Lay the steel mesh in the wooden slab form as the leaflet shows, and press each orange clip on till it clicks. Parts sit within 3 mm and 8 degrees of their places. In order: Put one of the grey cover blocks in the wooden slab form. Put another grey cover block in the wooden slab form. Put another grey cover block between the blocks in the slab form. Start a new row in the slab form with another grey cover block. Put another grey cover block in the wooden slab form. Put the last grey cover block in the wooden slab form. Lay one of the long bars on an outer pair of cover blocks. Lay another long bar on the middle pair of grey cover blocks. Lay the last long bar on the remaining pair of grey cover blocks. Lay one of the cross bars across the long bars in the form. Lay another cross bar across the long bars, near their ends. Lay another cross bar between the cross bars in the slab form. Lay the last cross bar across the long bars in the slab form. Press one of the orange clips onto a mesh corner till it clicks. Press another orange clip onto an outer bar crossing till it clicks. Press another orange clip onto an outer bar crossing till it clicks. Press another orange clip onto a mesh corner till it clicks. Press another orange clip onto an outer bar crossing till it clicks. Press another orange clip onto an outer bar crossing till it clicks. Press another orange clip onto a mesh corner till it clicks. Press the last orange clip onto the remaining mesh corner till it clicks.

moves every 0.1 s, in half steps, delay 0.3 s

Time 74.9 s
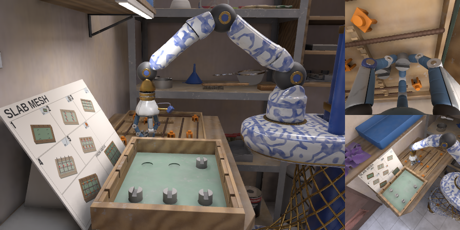C515 R477588502499600501434500425027t500478646i519512646m482510646e544478502

R501474497
R504454491
R507438481t500522489i474483483m526485483
R515434467500498500500m527485483
R523442453500494500500i473483482
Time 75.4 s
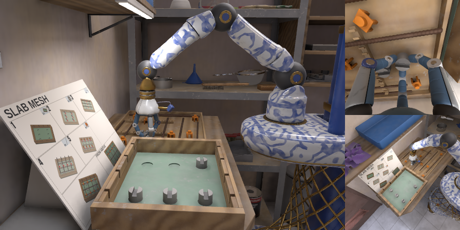C515 R477585501499600501434500425027t500478645i519512646m482510645e546476502

R529456436501490497500
R533470424501488497500i474483482
R541484409499486498500
R546492395499484498500e528484454
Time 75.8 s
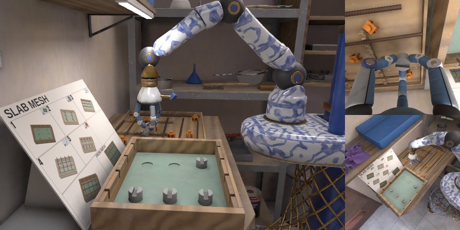C515 R481572493498600501436500423027t500478646i519512646m482510645e552469498

R550498387499482498500
R549502385501482497500
R547508394499484498500
R541520407499486498500
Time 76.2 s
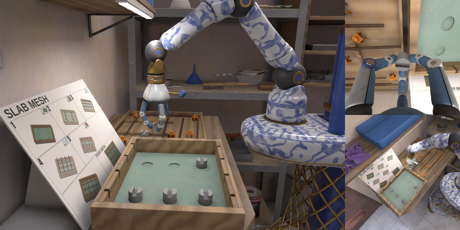C515 R489569473499600501444500417027t500478646i519512645m482510645e558465490

R536534424500490500500
R526546442500494500500
R518552461
R508550479
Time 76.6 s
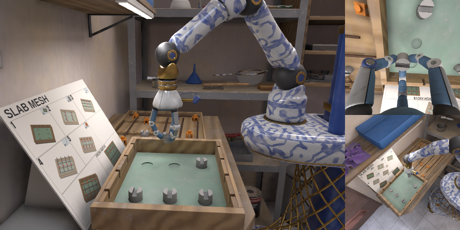C515 R499574451500600501454501411027t500478646i519512645m482510645e560467481

R505536492
R502516499
hold
hold
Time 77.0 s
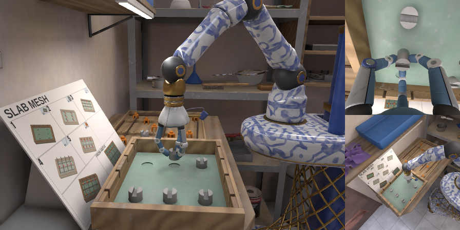C515 R502583445500600501455501411027t500478646i519512645m482510645e557471477

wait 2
R500508500i474482482m526486483
R498514501
R498516501
R498512501
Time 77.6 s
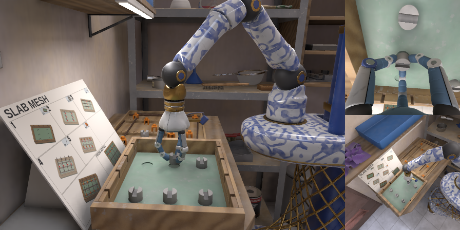C515 R502584445500600501455501411027t500478646i519512645m482510645e557471477

R500508500
hold
hold
R500502500t500512495i486490493m514492493
